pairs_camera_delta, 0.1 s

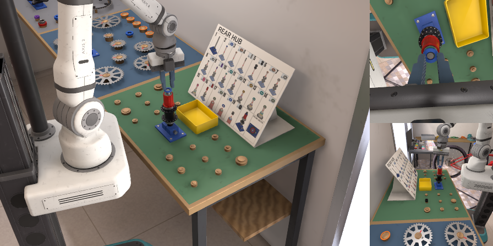R -57 -130 1510, 4 79 61, 95 -21 21, 18. Camera 1023, -3 -79 -61

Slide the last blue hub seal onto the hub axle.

position x=+0 y=+10 z=+8 rotation rx=+0.1 ry=+0.0 rz=+0.1
